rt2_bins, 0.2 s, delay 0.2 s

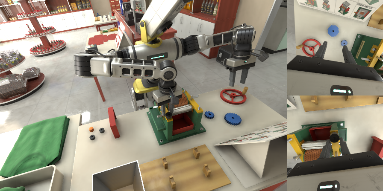R 390 -43 196, 1 0 -100, 18 -98 0, 29. L 344 327 233, 20 1 -98, 4 -100 0, 50. Base. Camera 809 -191 661, -77 10 -63, 21 97 -11

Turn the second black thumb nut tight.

0 143 130 128 128 128 128 188 128 128 128 128 128 128 139 128 128 128
